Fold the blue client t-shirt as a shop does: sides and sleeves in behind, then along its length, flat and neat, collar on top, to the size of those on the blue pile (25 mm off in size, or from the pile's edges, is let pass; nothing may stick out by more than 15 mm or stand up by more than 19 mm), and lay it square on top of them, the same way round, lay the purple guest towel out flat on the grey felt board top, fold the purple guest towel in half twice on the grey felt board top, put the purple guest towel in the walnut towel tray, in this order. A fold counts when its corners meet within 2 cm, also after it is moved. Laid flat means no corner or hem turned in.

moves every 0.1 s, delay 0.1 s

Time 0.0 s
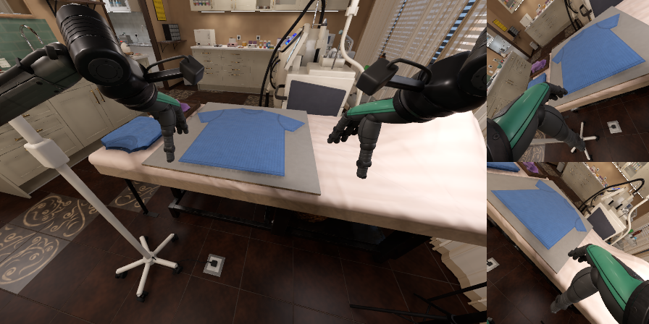C540 R556552322499600500496499600096t515488623i521606624m504606625r487607622l472604602e620550261 L461554335500600501504501400096t515512623i521394624m504394625r487393622l472396602e391538274 E498532

hold
E509498
E533493
E566485
E600478
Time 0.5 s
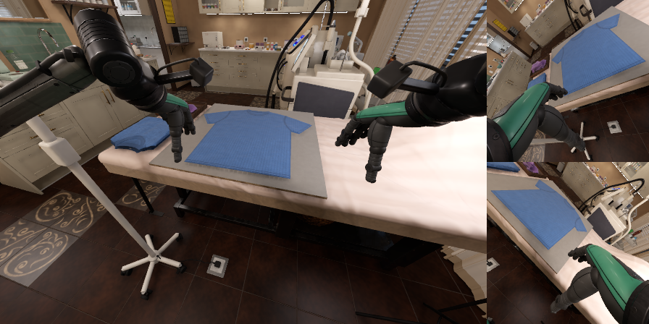C539 R562552318499600501502499600096t515488623i521606624m504606625r487607622l472604602e622550253 L468554337500600501497501400096t515512623i521394624m504394625r487393622l472396602e394538280 E501531

E625472
E637470
E632470
E612475
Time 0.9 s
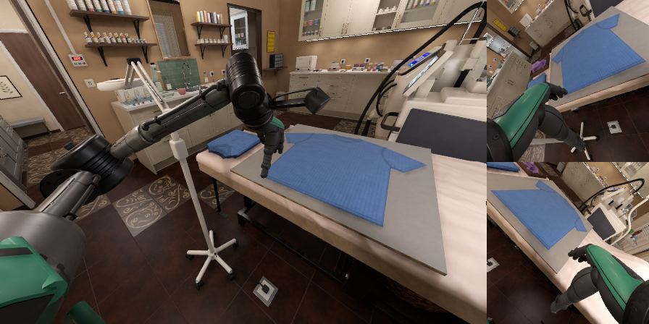C531 R597555277500600501550499587096t515488623i521606624m504606625r487607622l472604602e618553191 L524557338501600500450501414096t515512623i521394624m504394625r488393622l472396602e432541324 E530524

E578482
hold
hold
hold
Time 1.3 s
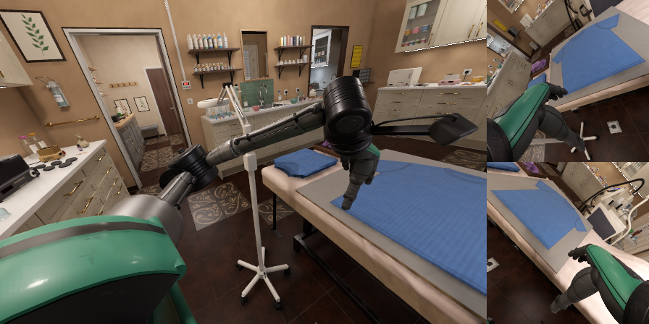C525 R607557242500600501575499566096t515488623i521606624m504606625r487607622l472604602e599555155 L558559325501600500424501435096t515512623i521394624m504394625r488393622l472396602e466543341 E549520

hold
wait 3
B501500500
B506502498
L500500500 B512504496
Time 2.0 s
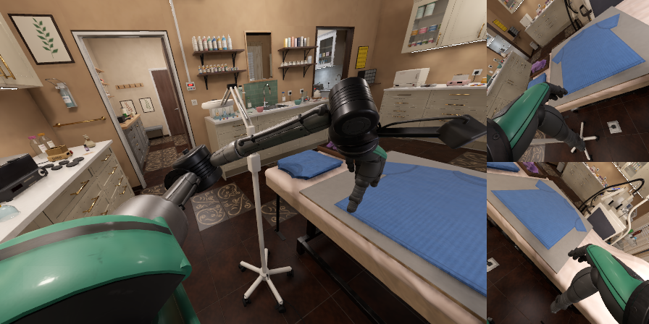C525 R607557241500600501576499565096t515488623i521606624m504606625r487607622l472604602e599556154 L559559324501600500424501435096t515512623i521394624m504394625r487393622l472396602e467543341 E550520

B518507493
B524509491
B530510489
B534511488
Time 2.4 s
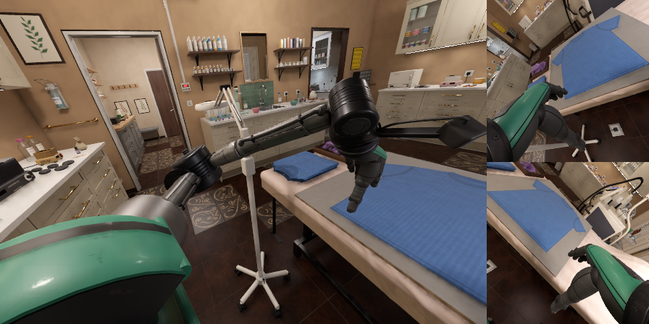C525 R607557241500600501576499565096t515488623i521606624m504606625r487607622l472604602e598556153 L559559324501600500424501435096t515512623i521394624m504394625r487393622l472396602e466543340 E550520

B537512487
B539514486
B541514486
B541514485
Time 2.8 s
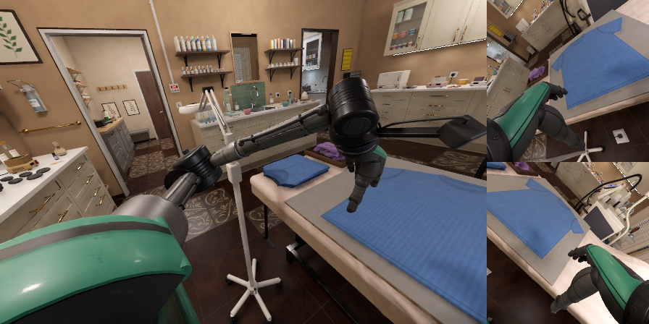C525 R607557241500600501576499565096t515488623i521606624m504606625r487607622l472604602e598556152 L559559324501600500424501435096t515512623i521394624m504394625r487393622l472396602e465543339 E550520

B541514485
B539514486
B536512487
B532511488
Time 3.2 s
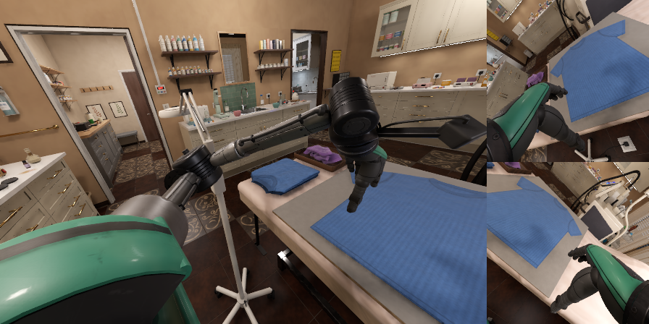C525 R607557241500600501576500565096t515488623i521606624m504606625r487607622l472604602e598556152 L559559324501600500424500435096t515512623i521394624m504394625r487393622l472396602e466543339 E550520

B528510490
R499499498 B523508492
B517506494
B511504496
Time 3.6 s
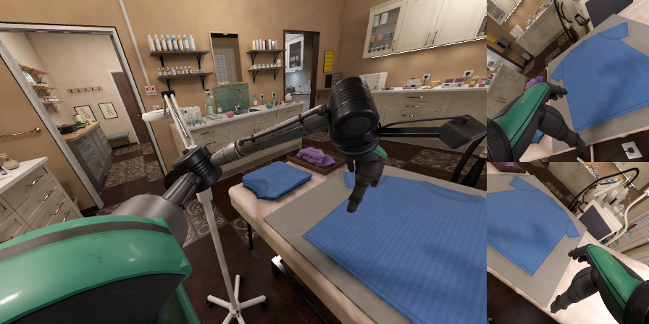C525 R607557241500600501576500565096t515488623i521606624m504606625r487607622l472604602e598555152 L559559324501600500424500435096t515512623i521394624m504394625r487393622l472396602e466543340 E550520

hold
hold
B501500500
B502501499
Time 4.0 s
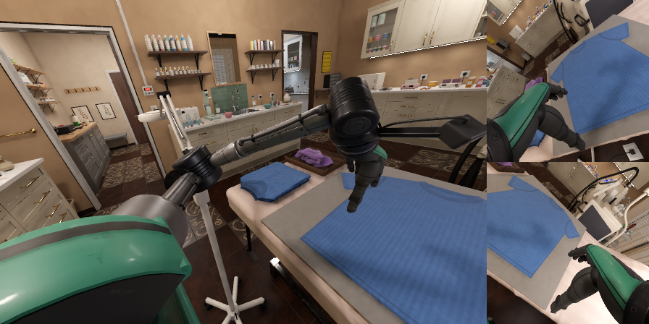C525 R607557241500600501576500565096t515488623i521606624m504606625r487607622l472604602e599556154 L559559324501600500424500435096t515512623i521394624m504394625r488393622l472396602e467543341 E550520

B504501499
B504501499
B505502498
B506502498
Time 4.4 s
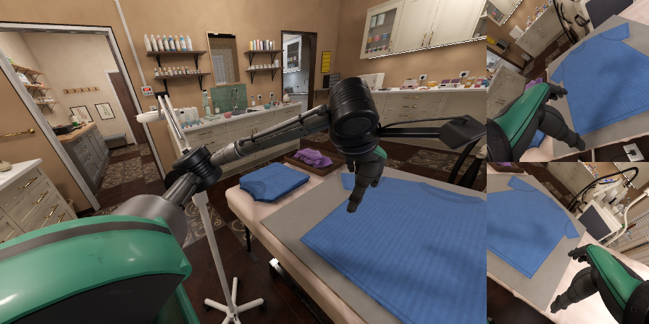C525 R607557241500600501576500565096t515488623i521606624m504606625r487607622l472604602e598555153 L559559324501600500424500435096t515512623i521394624m504394625r487393622l472396602e467543341 E550520

B507502497
B507502498
B507503497
B508503497
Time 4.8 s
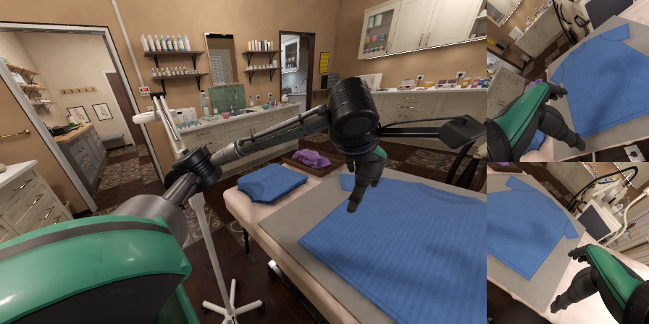C525 R607557241500600501576500565096t515488623i521606624m504606625r487607622l472604602e598556153 L559559324501600500424500435096t515512623i521394624m504394625r487393622l472396602e467543341 E550520

B509503496
B510504497
B510504497
B510504497
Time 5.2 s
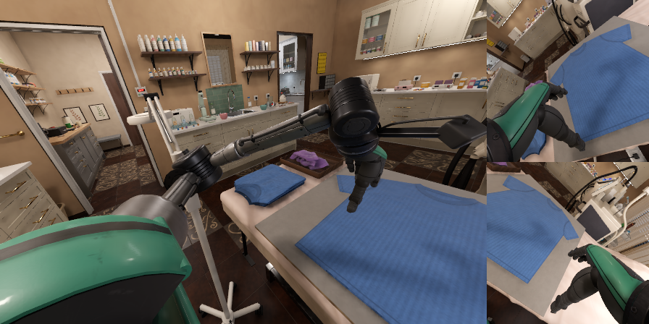C525 R607557241500600501576499565096t515488623i521606624m504606625r487607622l472604602e598556153 L559559324501600500424501435096t515512623i521394624m504394625r487393622l472396602e467543341 E550520

B510503496
B511503496
B511504496
B511504496
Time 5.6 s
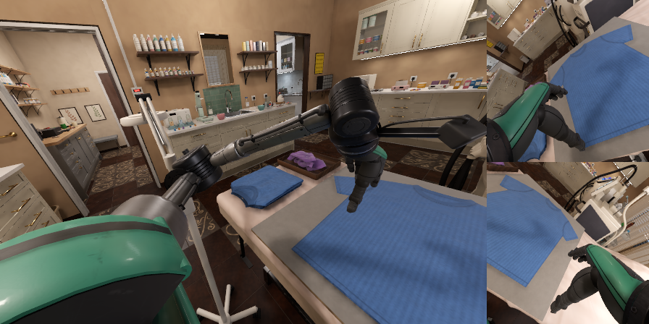C525 R607557241500600501576499565096t515488623i521606624m504606625r487607622l472604602e598556153 L559559324501600500424501435096t515512623i521394624m504394625r487393622l472396602e467543341 E550520

B510504496
B510503496
B510504497
B510503497
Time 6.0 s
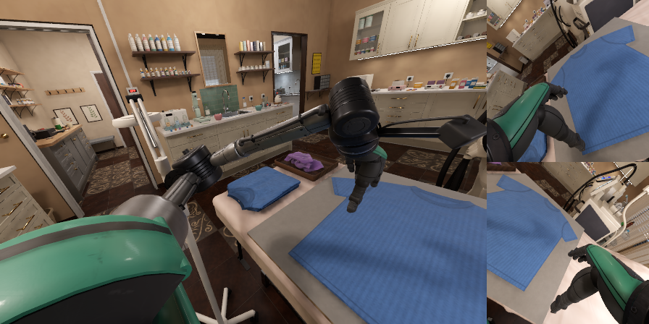C525 R607557241500600501576500565096t515488623i521606624m504606625r487607622l472604602e598556153 L559559324501600500424501435096t515512623i521394624m504394625r488393622l472396602e467543341 E550520

B509503497
B509503496
B509504497
B508503497
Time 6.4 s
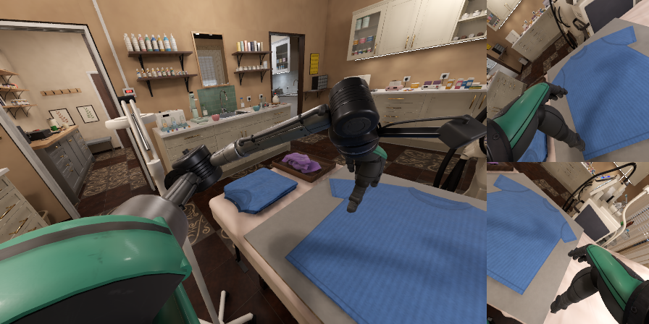C525 R607557241500600501576500565096t515488623i521606624m504606625r487607622l472604602e598556153 L559559324501600500424500435096t515512623i521394624m504394625r488393622l472396602e467543341 E550520

B507502498
B506502498
B505502498
B505502498
